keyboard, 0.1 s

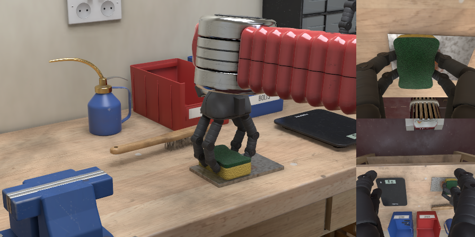R 352 176 1030, 0 100 0, -83 0 -56, 126, tips 18 -74 147, 18 74 147, -18 74 147, -18 -74 147. L 87 428 1066, 0 100 1, 84 0 54, 52, tips 18 34 146, 18 -34 147, -18 -33 147, -18 34 147. Camera 459, 0 31 95, 100 1 0

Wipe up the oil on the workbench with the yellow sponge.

L> d10 w6 x15
